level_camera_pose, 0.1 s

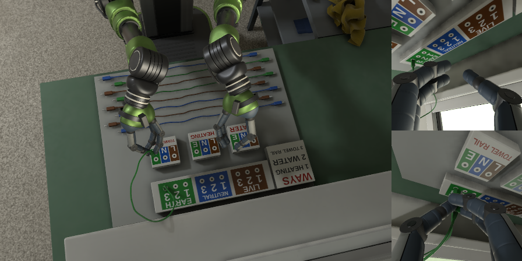R -91 858 198, 22 79 -57, 79 19 58, 0, tips 0 -9 145, 12 -3 142, -12 10 146. L 130 823 208, -11 70 -71, 87 -28 -41, 17, tips 0 18 145, 12 -17 147, -12 -17 147. Base. Camera 992, 4 96 28, 100 -4 0
R477714299522579443579519558000t500500500i500500500m500500500 L532706302489570429587472459017t500500500i500500500m500500500 B500500500

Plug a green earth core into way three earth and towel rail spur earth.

R479724300523578442579519558000t500512495i500497498m500479489 L533706302489570429587472459018
